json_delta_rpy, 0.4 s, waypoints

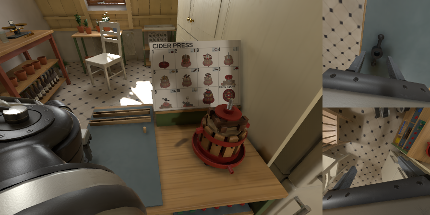R 369 -283 429, 0 0 -100, 0 100 0, 110. L 75 516 59, 0 0 -100, 84 -54 0, 56. Base. Head 52 37. Camera 94 68 539, 50 63 -60, 78 -62 0

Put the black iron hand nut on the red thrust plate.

{"right": {"position": {"x": -0.1, "y": 0.1, "z": 0.1}}, "left": {"position": {"x": 2.8, "y": -0.1, "z": -35.0}, "rotation": {"roll": 0.3, "pitch": -0.1, "yaw": -0.5}}, "base": {"forward": -0.2, "left": 0.0, "turn_left": 0.0}}
